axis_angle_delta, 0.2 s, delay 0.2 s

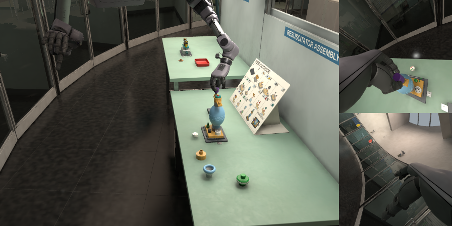R 450 -343 611, 69 -31 -65, 71 12 69, 96, tips 15 -12 123, 26 105 124, 5 106 125, -16 106 122, -40 102 103. L 225 458 272, 0 0 -100, -42 91 0, 20, tips 16 -28 124, 22 -63 126, 5 -63 125, -12 -43 56, -28 -40 51. Base. Camera 1561 -399 916, -82 35 -45, 40 91 -2

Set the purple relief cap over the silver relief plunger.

right position: 0.0 0.0 0.0; thumb: 0.0 0.0 0.0
left position: -0.1 -0.1 -0.6; rotation: 0.95 0.27 -0.13 0.1; gripper: 0.5; thumb: 0.2 -1.3 -0.3; index: -0.1 0.8 -0.2; middle: 0.0 0.5 -0.2; ring: 0.0 0.0 0.0; little: 0.0 0.0 0.0
